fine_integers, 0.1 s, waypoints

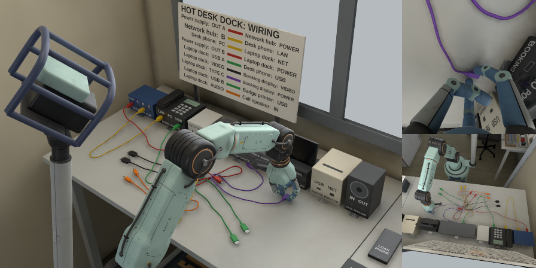R 576 -82 17, 10 -3 -99, 96 -26 10, 28, tips 0 29 102, 16 10 147, -16 10 147. Base. Camera -501 -759 1179, 59 56 -58, 65 -76 -7
57584,-8217,1705,24302,18500,871,2843,0,2852,10220,1640,968,14676,-1643,972,14662,0,0,0

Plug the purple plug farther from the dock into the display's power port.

57583,-8221,1859,24268,18554,852,2892,0,2830,10069,1630,884,14670,-1620,968,14618,4,-32,0
